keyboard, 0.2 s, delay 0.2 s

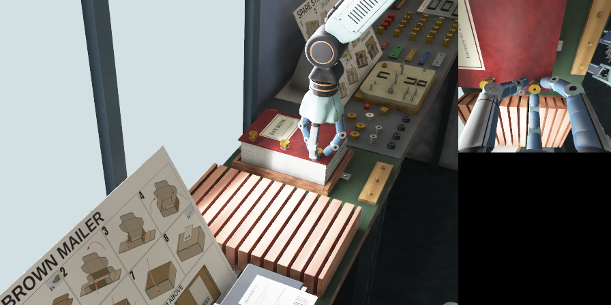R 200 796 1189, 1 100 -1, 60 -1 -80, 24, tips 0 -21 147, 17 10 147, -17 10 147. Base. Camera 894, 0 56 83, 100 0 0

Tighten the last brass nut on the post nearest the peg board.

> r1 q3 x22 index 0 0 -1 middle 1 -1 0
